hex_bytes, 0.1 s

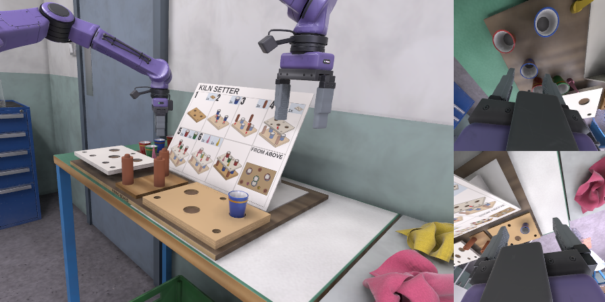R 149 74 589, 0 100 0, 55 0 -84, 94. L -236 213 1078, 0 100 0, 31 0 -95, 60. Base. Camera 307, 1 25 97, 100 -6 0

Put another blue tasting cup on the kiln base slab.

8008008008008008000008018018668008008005C2800800800
